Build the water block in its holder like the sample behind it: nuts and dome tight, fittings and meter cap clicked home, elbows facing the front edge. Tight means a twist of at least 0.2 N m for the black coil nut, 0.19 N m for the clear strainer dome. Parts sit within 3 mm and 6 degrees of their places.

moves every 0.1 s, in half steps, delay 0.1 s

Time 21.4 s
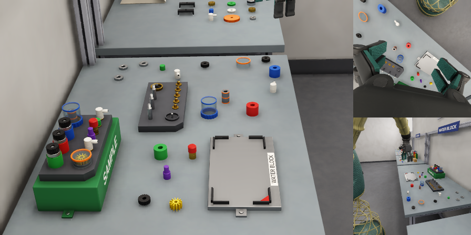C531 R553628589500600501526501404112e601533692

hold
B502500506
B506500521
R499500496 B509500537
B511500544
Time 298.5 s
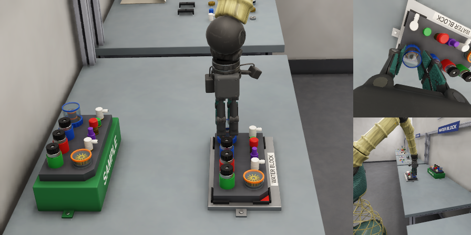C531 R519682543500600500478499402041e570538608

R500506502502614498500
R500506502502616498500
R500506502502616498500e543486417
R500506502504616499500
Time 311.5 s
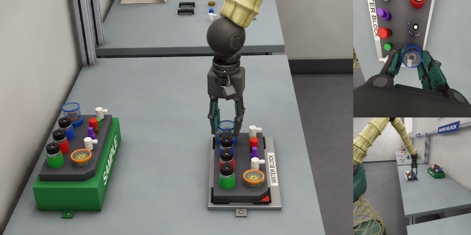C531 R519683542499600499411500545041e588533577

R499502504502608498500e541512425
R499502504502572498500
R499500504502528498500
R499500506
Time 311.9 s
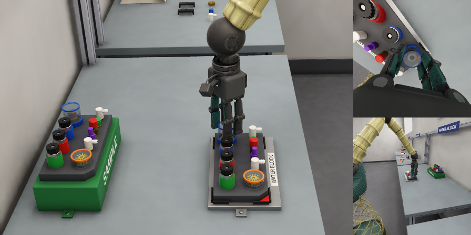C531 R519683542499600500455500589041e594535566

hold
R500500500500500500500
hold
hold
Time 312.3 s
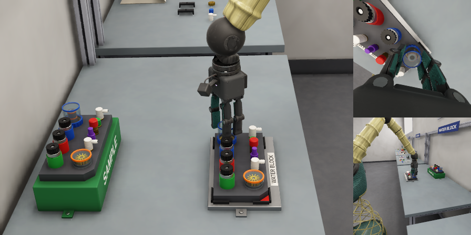C531 R519683542500600500457500590041e594535566

hold
R500500500500500500500
hold
hold
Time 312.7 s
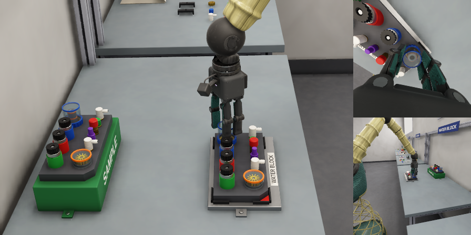C531 R519683542500600500457500590041e594535566

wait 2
R500500502500450498510
R499500504500402498507
R501502504500388500500e456490577
R502500502500390500500
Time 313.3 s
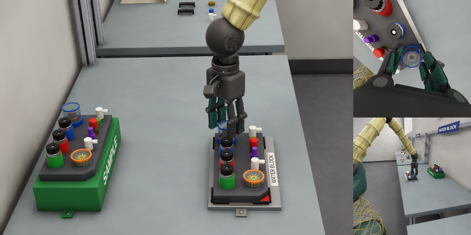C531 R519683543500600500421500562048e588533576

R502498498498390500500
R501500496498390500500
R500500498500390500500e457508573
R500500498500390500500
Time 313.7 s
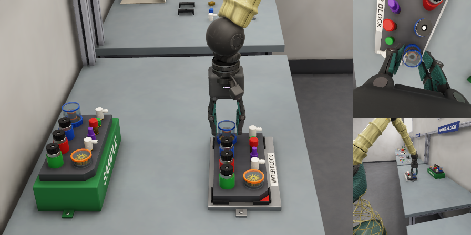C531 R519683543500600500401500483048e579534592

R502500500498392500500
R502500498498392500500e457520575
R502498498500390500500
R500500500500390500500e459530571
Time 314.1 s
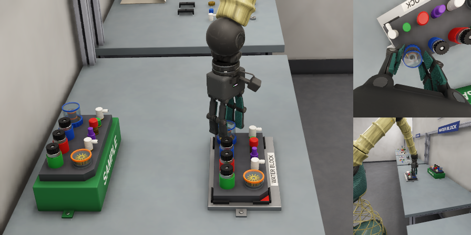C531 R519683543500600500446500416048e570538607

R500500500500392500500
R500500500498392500500e462536570
R502500498498390500500
R502500498500390500500e463544562
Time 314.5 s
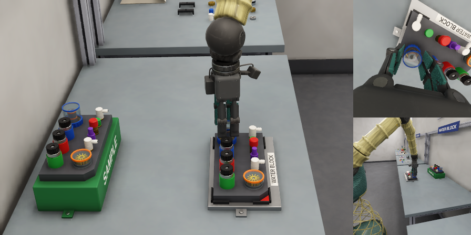C531 R519683543500600500536500407048e561546622

R500498498500392502500
R500500500498392500500
R502500500500390500500e471548551
R500500500500390502500
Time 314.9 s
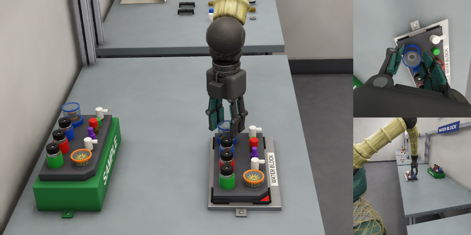C531 R519683543500600500589500454048e555555634

R500502500498390500500
R500500498498390500500e478544538
R500500498500394502500
R500500500500396502500e484538529
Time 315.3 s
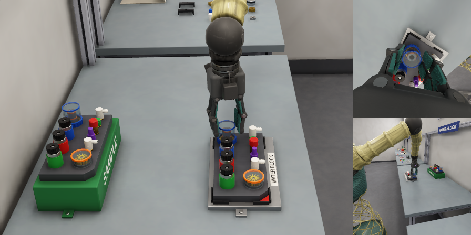C531 R519683543500600500594500535048e550564642

R502500500500396500500
R502500500500400500489e487536524
R500500500500466500500
R500500498500552500500
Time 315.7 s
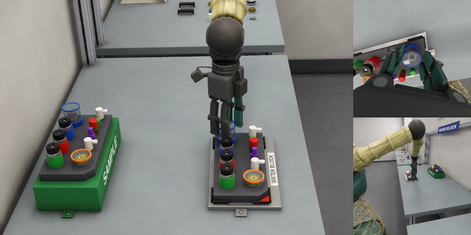C531 R519683543500600500548500588043e548570646

R502500500500596500500e512468480
R502500498500608500500
R502500500500610498495e516462471
R502500500502612498500e517462467
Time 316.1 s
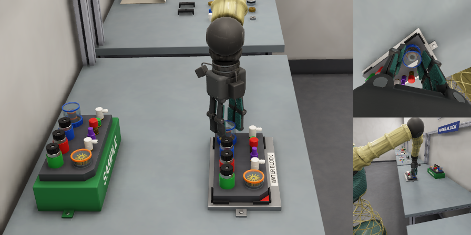C531 R519683543500600499593500537041e551563641

R502500500502612498500
R502500500502612498500e521458457
R502500500503612496500
R502500500501612496500
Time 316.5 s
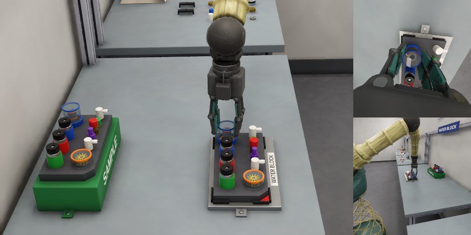C531 R519683543499600500589501455041e556553632

R502500500501612496500e529458447
R502500500500612498500e529462447
R500500500500612498500
R500500500500612498500
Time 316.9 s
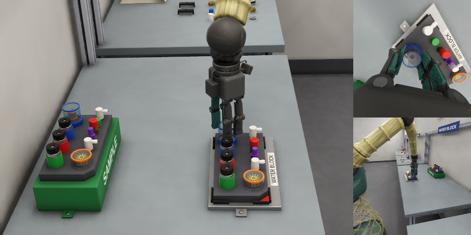C531 R519683543499600500525500403041e563544619

R500500502500612498500e535468436
R500500502500610498500
R500500502502610498500e538474432
R500500502502614500500
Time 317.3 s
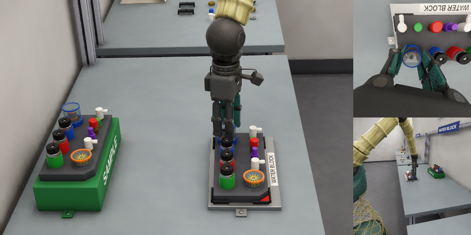C531 R519683543500600499445500416041e571537605

R500500502502618500500
R500500502502618498500e543484425
R500500502502616498500
R499500504502614500500e543492425
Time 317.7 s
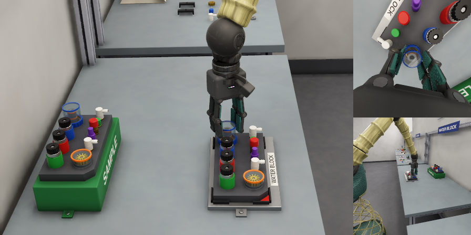C531 R519683543501600500401501485042e580534589

R499500504502604502500
R499500504502590500500
R499500504502570500500
R499500504502552500500e521502465
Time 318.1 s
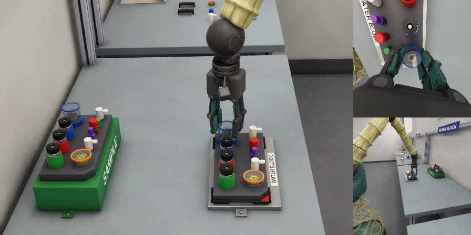C531 R519683542500600499415501553042e587533577

R499500504502534500500
R497500504
hold
hold
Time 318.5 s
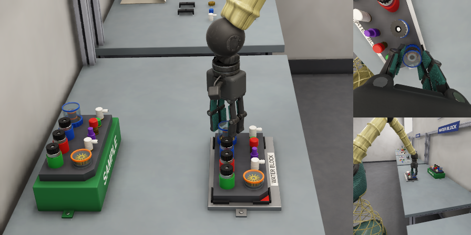C531 R519683543500600500427500568041e589534574

R500500500500500500500
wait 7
R500500500500500500510
R500500500500500500508
hold
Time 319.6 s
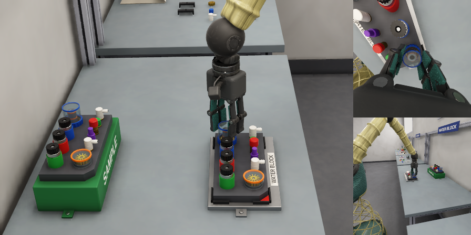C531 R519683543500600500427500568051e589534574

hold
R502498498
R500480500500502500500
R500456502
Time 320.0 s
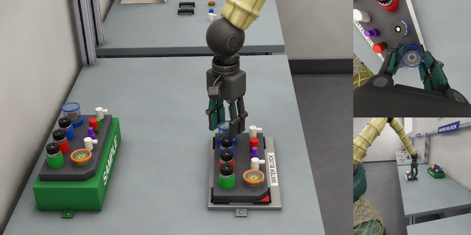C531 R519682543500600500427500569049e590533575

R504428503500494500500
R508410502500480500500
R516414499500464500500e536450544
R525430497500450500500e526456554
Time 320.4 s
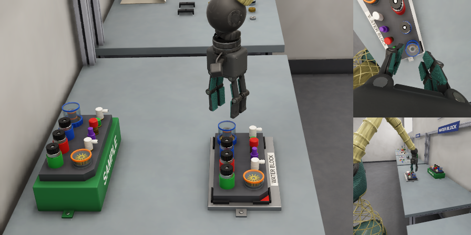C531 R521665543500600500418500557049e598523581

R529448498500442500500e517466556
R529462498500440500500e510474553
R529470496500442500500e502480551
R529476496500442498500
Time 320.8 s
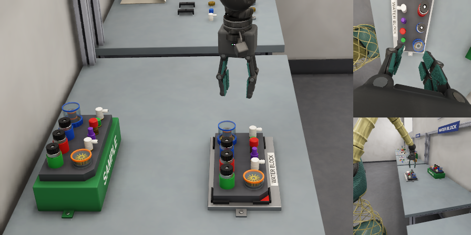C531 R528655542499600500401499517049e601517593

R531482498500440498500
R531484498500440500540
R527486497500446500540
R523490496500454500540e490496541
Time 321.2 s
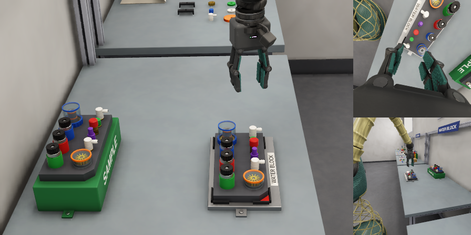C531 R535651542499600500405500469079e601514602

R517494497500466500540e487500534
R510498500500478498521e492500519
R506498501500490498500
hold
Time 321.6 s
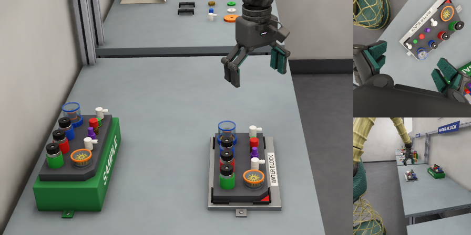C531 R536651542500600500410500455112e599514607

hold
hold
hold
hold
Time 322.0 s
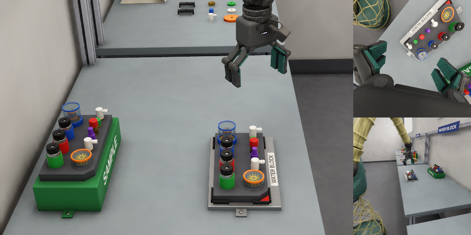C531 R536651542500600500410500456112e599514607

hold
hold
hold
hold
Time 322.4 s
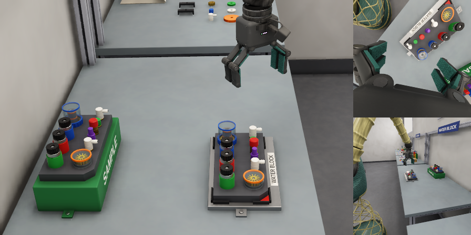C531 R536651542500600500410500456112e599514607

done
